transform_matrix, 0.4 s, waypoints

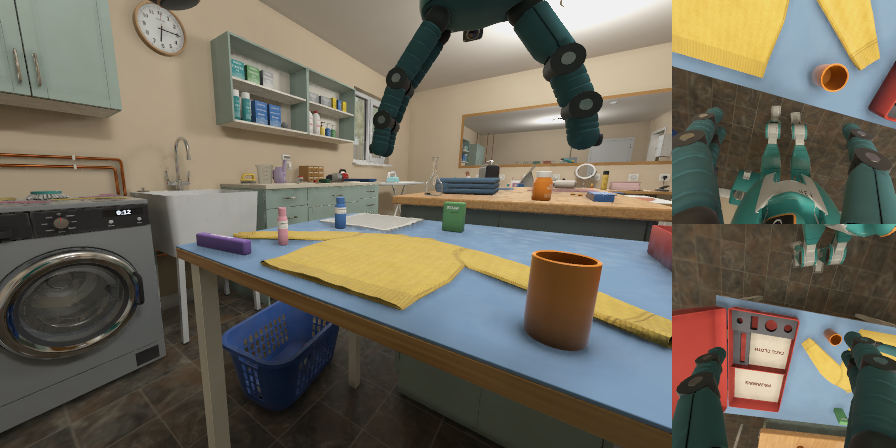R 359 -254 387, 0 0 -100, 0 100 0, 126, tips 0 -75 146, 12 74 147, -12 74 147. L 439 37 189, 0 0 -100, 0 -100 0, 126, tips 0 75 145, 12 -74 147, -12 -74 147. Base. Head 25 10. Camera 179 40 154, 89 42 -17, 42 -91 0
right matrix: -1.000 0.000 0.000 0.359 0.000 1.000 0.002 -0.254 0.000 0.002 -1.000 0.387; gripper: 0.126; thumb: 0.000 -0.075 0.146; index: 0.012 0.074 0.147; middle: -0.012 0.074 0.147
left matrix: 1.000 0.001 -0.002 0.439 0.001 -1.000 0.000 0.037 -0.002 0.000 -1.000 0.189; gripper: 0.126; thumb: 0.000 0.075 0.145; index: 0.012 -0.074 0.147; middle: -0.012 -0.074 0.147
base: 0.000 0.000 0.000
head: 0.435 0.173

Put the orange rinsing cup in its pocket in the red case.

right matrix: -1.000 0.000 0.000 0.359 0.000 1.000 0.000 -0.254 0.000 0.000 -1.000 0.387
left matrix: 1.000 0.001 0.000 0.438 0.001 -1.000 -0.001 0.037 0.000 0.001 -1.000 0.190
base: 0.038 0.007 -0.153
